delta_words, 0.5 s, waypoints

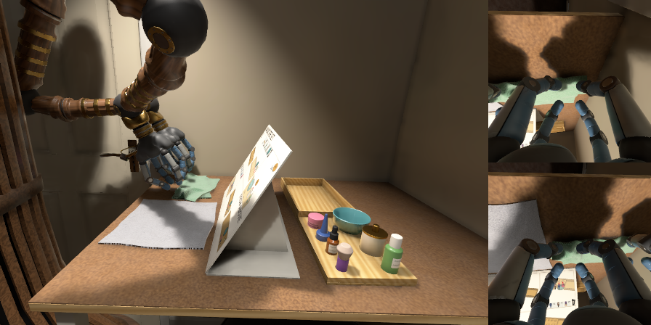R -238 289 779, 44 89 10, 61 -38 69, 44, tips 0 -32 179, 32 0 179, 0 32 179, -32 0 179. L -239 290 937, 44 89 10, -66 24 71, 43, tips 0 32 179, 34 0 180, 0 -31 179, -31 0 179. Base. Camera 349, 1 27 96, 100 -4 0

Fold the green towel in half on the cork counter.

R left 12 up 27 away 1 tipnear 6 tipleft 20 open 1t500500500i500500500m500500500r500500500 L left 12 up 27 tipnear 6 tipleft 20 open 1t500500500i498500499m500500500r500500500 B500500500
